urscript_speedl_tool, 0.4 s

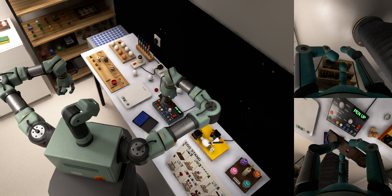R 111 1122 804, -6 99 10, 55 12 -83, 32, tips 0 -20 145, 24 12 146, -23 10 146. L -474 1095 835, 0 100 0, 98 0 -19, 10, tips 0 0 147, 16 -10 109, -16 -10 108. Base. Camera 1362, 0 81 58, 100 0 0

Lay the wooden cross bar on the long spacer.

speedl(in_tool([0.001, 0.002, 0.000, 0.00, 0.00, 0.00]), a=5) # right
rq_move(224) # right
set_thumb([0.000, 0.000, 0.000]) # right
set_index([0.000, 0.000, 0.000]) # right
set_middle([0.000, 0.000, 0.000]) # right
speedl(in_tool([0.000, 0.002, 0.000, 0.00, 0.00, 0.00]), a=5) # left
rq_move(237) # left
set_thumb([0.000, 0.000, 0.000]) # left
set_index([0.000, 0.000, 0.000]) # left
set_middle([0.000, 0.000, 0.000]) # left
set_base([-0.234, -0.216, 0.000])
